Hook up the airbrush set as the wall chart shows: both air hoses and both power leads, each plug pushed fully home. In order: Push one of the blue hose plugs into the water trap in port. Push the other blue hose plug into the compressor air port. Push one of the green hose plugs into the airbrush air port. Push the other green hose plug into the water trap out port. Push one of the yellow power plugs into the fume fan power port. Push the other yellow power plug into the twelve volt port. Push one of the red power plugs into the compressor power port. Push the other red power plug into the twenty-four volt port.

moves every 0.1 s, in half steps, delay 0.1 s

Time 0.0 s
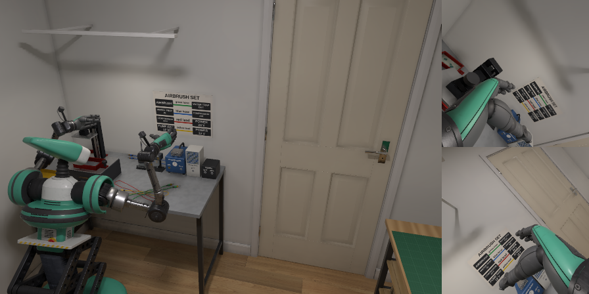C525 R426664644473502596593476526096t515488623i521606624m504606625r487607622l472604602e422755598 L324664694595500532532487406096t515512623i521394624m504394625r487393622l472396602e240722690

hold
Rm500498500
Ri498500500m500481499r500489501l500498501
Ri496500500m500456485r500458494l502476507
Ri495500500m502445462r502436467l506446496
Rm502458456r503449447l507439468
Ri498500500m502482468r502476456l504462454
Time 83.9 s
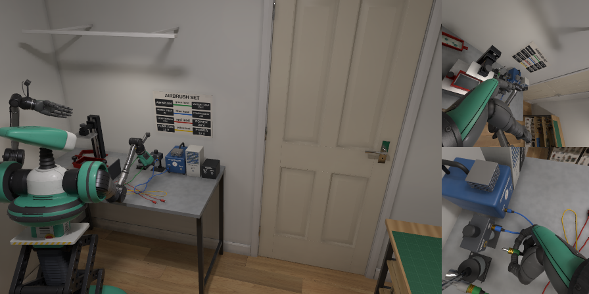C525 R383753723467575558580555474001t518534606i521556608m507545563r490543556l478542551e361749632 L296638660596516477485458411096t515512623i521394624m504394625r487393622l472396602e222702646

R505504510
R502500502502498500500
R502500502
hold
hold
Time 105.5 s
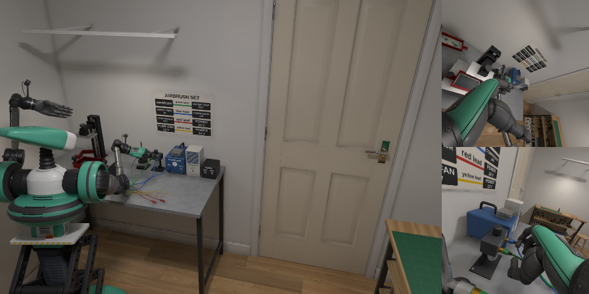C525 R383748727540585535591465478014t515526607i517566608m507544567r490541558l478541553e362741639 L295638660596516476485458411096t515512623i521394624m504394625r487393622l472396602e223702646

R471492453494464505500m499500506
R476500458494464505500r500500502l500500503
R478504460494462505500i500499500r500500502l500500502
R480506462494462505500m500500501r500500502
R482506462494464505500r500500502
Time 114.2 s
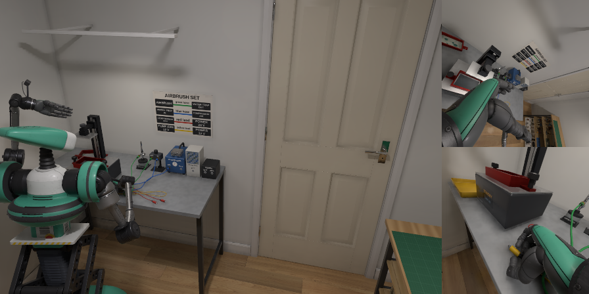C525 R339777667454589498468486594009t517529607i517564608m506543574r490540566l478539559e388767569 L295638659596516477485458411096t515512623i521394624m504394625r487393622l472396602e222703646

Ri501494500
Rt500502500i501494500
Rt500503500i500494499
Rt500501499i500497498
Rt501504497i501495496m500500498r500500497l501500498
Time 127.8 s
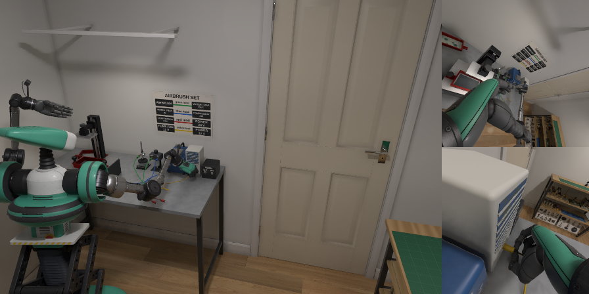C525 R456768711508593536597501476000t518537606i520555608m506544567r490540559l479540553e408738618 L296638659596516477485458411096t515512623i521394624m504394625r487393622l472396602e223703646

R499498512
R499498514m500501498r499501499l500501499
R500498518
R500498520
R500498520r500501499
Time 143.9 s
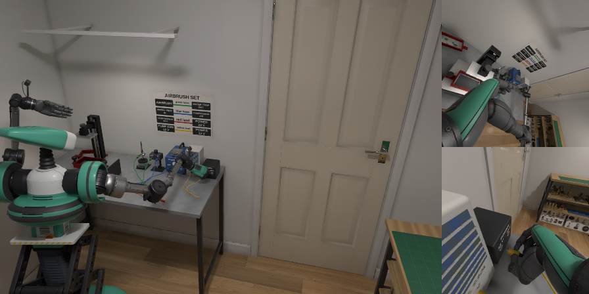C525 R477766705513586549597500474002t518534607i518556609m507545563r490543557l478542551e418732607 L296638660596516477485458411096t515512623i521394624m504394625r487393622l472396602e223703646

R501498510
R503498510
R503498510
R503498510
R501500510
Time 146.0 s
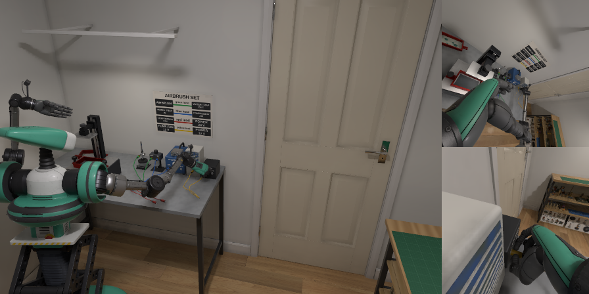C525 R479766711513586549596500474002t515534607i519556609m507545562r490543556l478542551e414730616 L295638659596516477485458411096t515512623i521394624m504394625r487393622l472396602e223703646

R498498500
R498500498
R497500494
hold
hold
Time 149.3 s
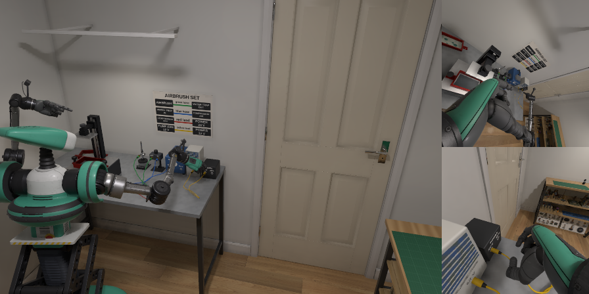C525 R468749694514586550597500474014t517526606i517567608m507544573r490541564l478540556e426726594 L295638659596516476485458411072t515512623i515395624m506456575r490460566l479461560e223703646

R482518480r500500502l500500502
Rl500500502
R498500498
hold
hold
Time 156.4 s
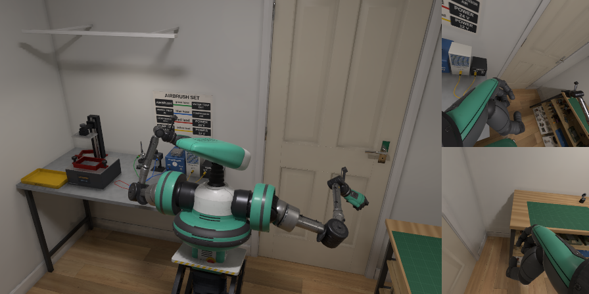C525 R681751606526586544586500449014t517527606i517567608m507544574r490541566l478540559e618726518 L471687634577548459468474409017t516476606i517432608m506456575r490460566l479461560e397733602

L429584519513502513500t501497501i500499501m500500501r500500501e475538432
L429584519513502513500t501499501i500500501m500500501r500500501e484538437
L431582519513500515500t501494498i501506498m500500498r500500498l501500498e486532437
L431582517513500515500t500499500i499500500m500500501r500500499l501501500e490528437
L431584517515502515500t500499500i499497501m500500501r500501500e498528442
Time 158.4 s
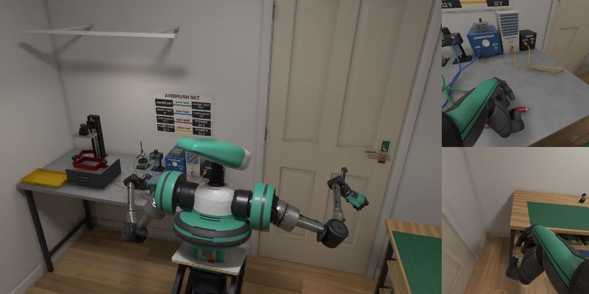C525 R681752606526586544586500449014t517527606i517567608m507544574r490541566l478540559e618726518 L417768649552584484471500404013t517473606i517433608m506457574r490460566l479461560e400759558

hold
hold
L500498500
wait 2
L500500500
L502504498
L504508498
L506510495500502500500
L506510495
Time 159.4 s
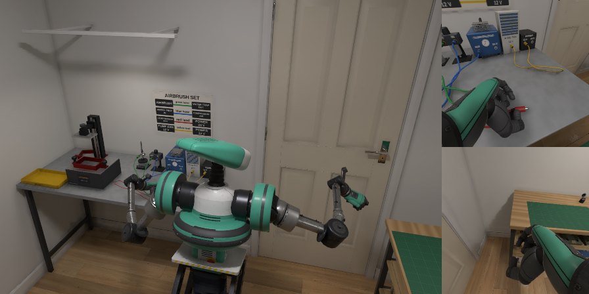C525 R681752606526586544586500449014t517527606i517567608m507544574r490541566l478540559e618726518 L417769649552584484471500404013t517473606i517433608m506457574r490460566l479461560e400759557

L506510495
L504510498
L504510498
L502510498
L502510498
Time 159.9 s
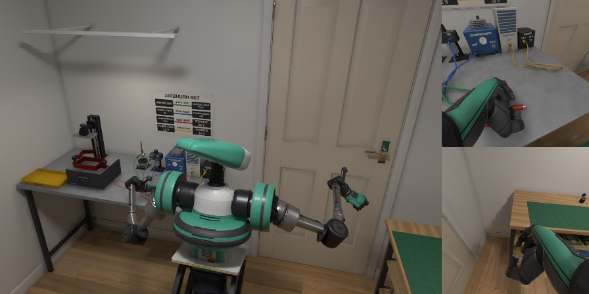C525 R681752606526586544586500449014t517527606i517567608m507544574r490541566l478540559e618726518 L418772648552584484470500405013t517473606i517433608m506457574r490460566l479461560e401760556

L502510498
L502512498
L500512498
L500510500
L500510500
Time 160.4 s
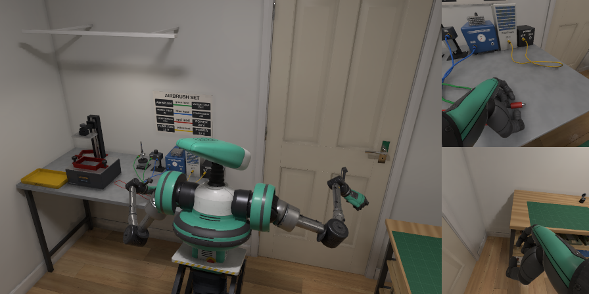C525 R681752606526586544586500449014t517527606i517567608m507544574r490541566l478540559e618726518 L419775648552584484470500405013t517473606i517433608m506457574r490460566l479461560e402761555

L500498500
Ll499499500
hold
hold
hold
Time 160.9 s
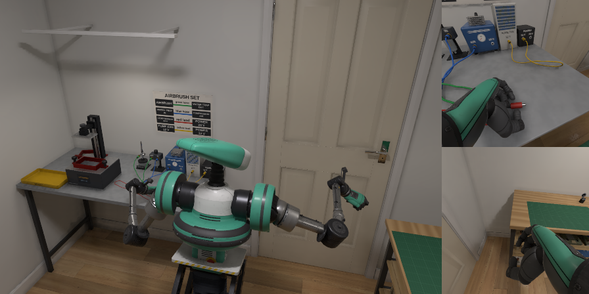C525 R681752606526586544586500449014t517527606i517567608m507544574r490541566l478540559e618726518 L418775648552584484470500405013t517473606i517433608m506457574r490460566l479461559e402761555

Ll500500501
Lt500497500i500504500
Lt501495500i501505500
Li501505500
Lt500497500i501505500
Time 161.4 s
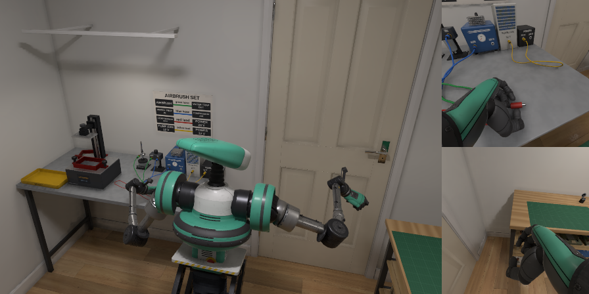C525 R681752606526586544586500449014t517527606i517567608m507544574r490541566l478540559e618726518 L418775648552584484470500405009t517471606i518436608m506457574r490460566l478461560e402761555

Li501505500
Lt499499500i500505500
Lt500498500i500505500
Lt500497500
L500502500t501498499i501503498l501500499
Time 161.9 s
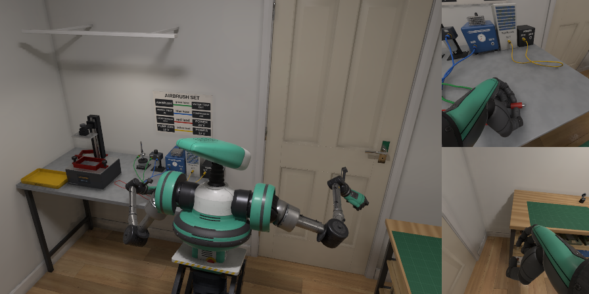C525 R681752606526586544586500449014t517527606i517567608m507544574r490541566l478540559e618726518 L418775648552584484470500405003t517467607i518442609m506457574r490460566l478461560e402761555

Lt501495497i501506496m500500497r500500498l501500498
Lt501491495i502509494r500500497l501500497
Lt501490495i502510495m500500497
Lm500500497r500500497l500500497
Lm500500497r500500497
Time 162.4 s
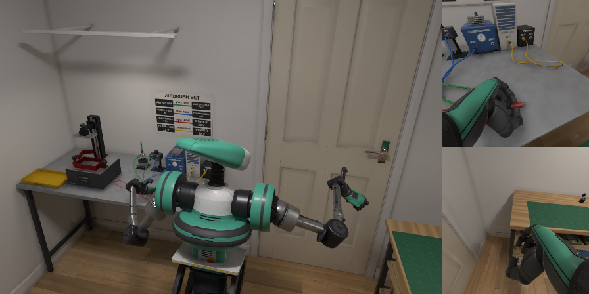C525 R681752606526586544586500449014t517527606i517567608m507544574r490541566l478540559e618726518 L419775648552584484470500405001t518466606i519444608m506456571r490460563l479461557e402761555

L500502500t500490495m500500497l500500498
Lt500493497i500508496m500500497r500500497l501499498
Lt500494497i500507497m500500497l501499498
Lt500493497i501508496m500500497r500499497l500499498
Lt500492496i502509495m500500497l500500498
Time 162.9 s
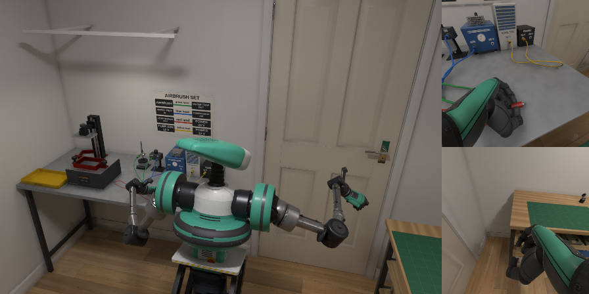C525 R681752606526586544586500449014t517527606i517567608m507544574r490541566l478540559e618726518 L419775648552584484470500405001t518466607i519444608m506456566r491460559l479460553e402761555

Lt500490496m500499498r499499498l500499498
Lt500489495i501510494m500499498
Lr499499499l500499499
hold
L500496500r500499499
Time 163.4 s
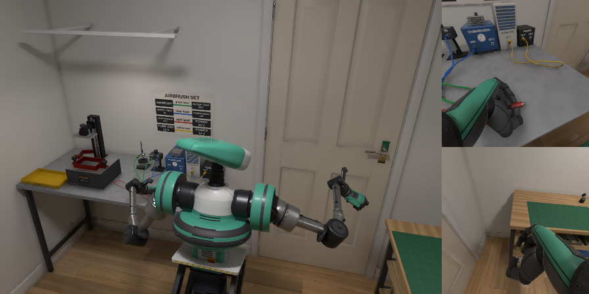C525 R681752606526586544586500449014t517527606i517567608m507544574r490541566l478540559e618726518 L419775648552584484470500405001t518466607i518444608m506455563r490459557l479459551e402761555

L500474504498494500500
L503450512500486500500t500491495i502509495r500499499
L506446524500476500500t500494497i501507497
L507456533500468500500t500495497i501506497r500499500
L508474539500464502500
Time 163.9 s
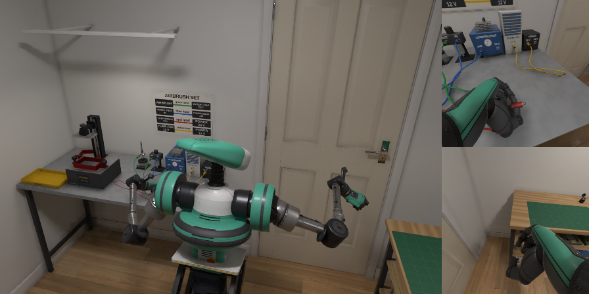C525 R681751606526586544586500449014t517527606i517567608m507544574r490541566l478540559e618726518 L419767650553584489479500402001t518466607i519444609m506455563r490457556l478458551e401760556

L510488541498462502500
L512496541498462502500t500494497
L512496541500462502500t500495498
L510498541500464502500t500494497
L510498541500464502500
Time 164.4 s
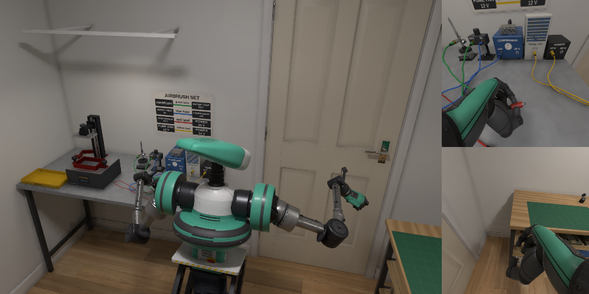C525 R681751606526586544586500449014t517527606i517567608m507544574r490541566l478540559e618726518 L422764662553585506513499401002t518466607i518444609m506455563r490457556l478458551e403762559

L512498541500462502500t500495497
L512498541500462502500t500494497
L512498541500464502500t500493497i502507496
L512498539500464502500t500492496i502508495
L512500539500462502500t500491495i502509494
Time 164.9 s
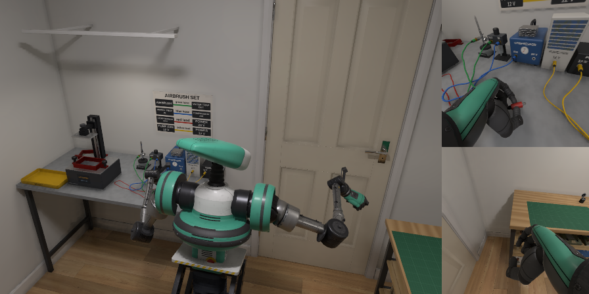C525 R681752606526586544586500449014t517527606i517567608m507544574r490541566l478540559e618726518 L424763673547585522545499411002t518466607i519444609m506455563r490457556l478458551e408764565

L512498541500462502500t500492496i501508495
L512498541498462502500i500507496
L512498541498462502500i500508496
L514498541500464502500i501507496
L514498543500464502500t500494497
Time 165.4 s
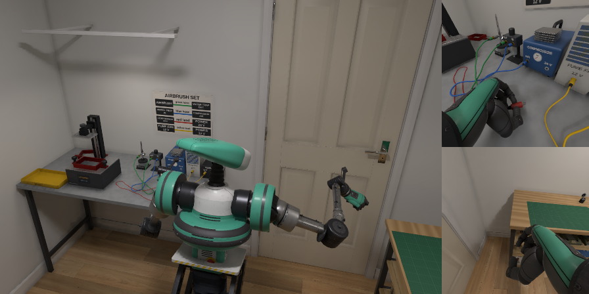C525 R681752606526586544586500449014t517527606i517567608m507544574r490541566l478540559e618726518 L427763685536586536572498431002t518466607i518444609m506455563r490457556l478458551e416765576

L514498543500464502500t500493496
L514498545498462502500t500494497
L515500547498462502500t500493496
L515504553500464502500t500494497
L520510562500466502500i501506497
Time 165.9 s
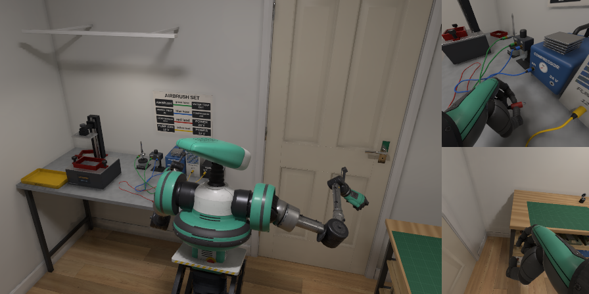C525 R681751606526586544586500449014t517527606i517567608m507544574r490541566l478540559e618726518 L430763697522586545591499459002t518466607i519444609m506455563r490457556l478458551e427763590

L521514570500468502500
L520514562500478502500t500493497i501507496
L514514545500488502500t501492496i502508495
L506508522t501491495i502509494
Lt501490495i502510494
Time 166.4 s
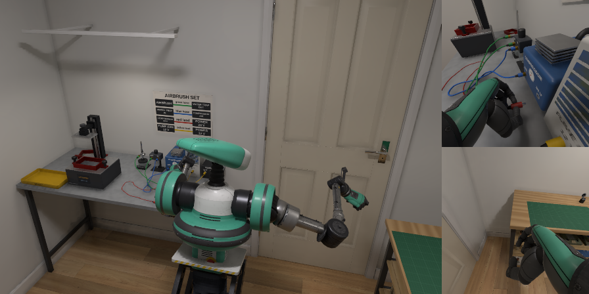C525 R681752606526586544586500449014t517527606i517567608m507544574r490541566l478540559e618726518 L434766712509587549598500481002t518466607i519444609m506455563r490457556l478458551e438755604

L500500500t501493497i501507496
L500500500t500495497i500505497
hold
hold
Lt500495498i501506497m500500501
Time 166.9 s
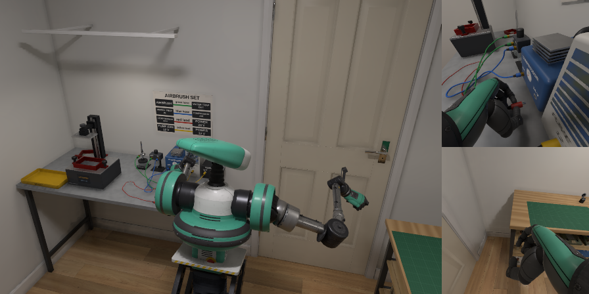C525 R681752606526586544586500449014t517527606i517567608m507544574r490541566l478540559e618726518 L434766713509587549598500481002t518466607i518444609m506455563r490457556l478458551e439754605

hold
hold
hold
hold
hold
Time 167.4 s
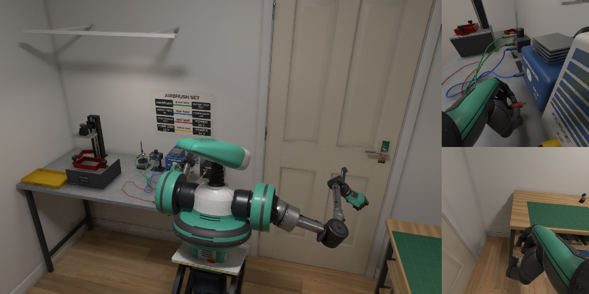C525 R681752606526586544586500449014t517527606i517567608m507544574r490541566l478540559e618726518 L434766713509587549598500481002t518466607i518444609m506455564r490457556l478458551e439754605

hold
hold
hold
hold
hold
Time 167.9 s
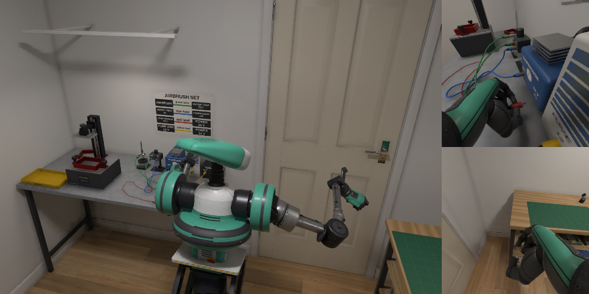C525 R681752606526586544586500449014t517527606i517567608m507544574r490541566l478540559e618726518 L434766713509587549598500481002t518466607i518444609m506455564r490457556l478458551e439754605

L498498504
L499496508
L499494510
L499494510
L499494510
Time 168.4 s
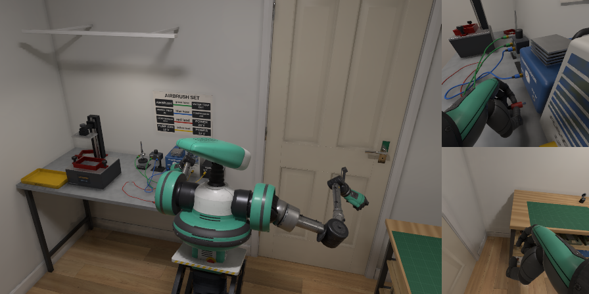C525 R681752606526586544586500449014t517527606i517567608m507544574r490541566l478540559e618726518 L434765715509587549598500481002t518466607i518444609m506455564r490457556l478458551e439753606

L499496510
L499496510
L499496512
L501498510
L501498510
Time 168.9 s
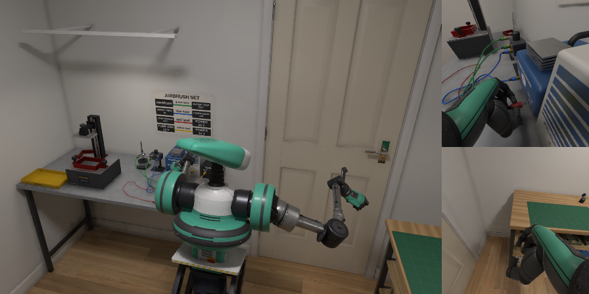C525 R681752606526586544586500449014t517527606i517567608m507544574r490541566l478540559e618726518 L434765718509587549598500481002t518466607i518444609m506455564r490457556l478458551e440750609

L503498510
L503498512
L503500512
L503498510
L503498508t501494497
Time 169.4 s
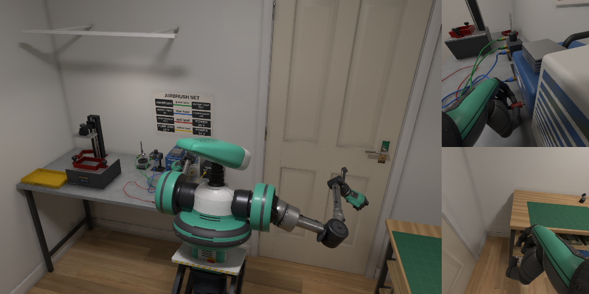C525 R681751606526586544586500449014t517527606i517567608m507544574r490541566l478540559e618726518 L434765721509587549598500481002t518466607i518444609m506455564r490457556l478458551e440749611

Lt501493497i501507497
Lt502492496i502508496m500500499
Lt502491496i502509495
Lt502489495i502511494
L501500506t503484491i503515490
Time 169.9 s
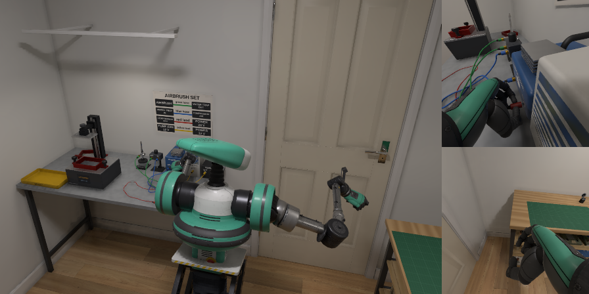C525 R681751606526586544586500449014t517527606i517567608m507544574r490541566l478540559e618726518 L434764721509587549598500481001t517466607i519444609m506455563r490457556l478458551e441748611

L503500508t503483490i503516489
L503500512t504482490
L503500514i504517488
L506500516
L506500516
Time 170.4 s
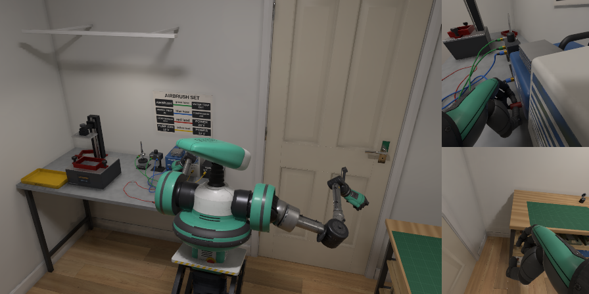C525 R681751606526586544586500449014t517527606i517567608m507544574r490541566l478540559e618726518 L435764722509587549598500481001t517466606i519444609m506455563r490457556l478458551e441747612

L503500512
hold
hold
L501500506
L498500502
L498500498
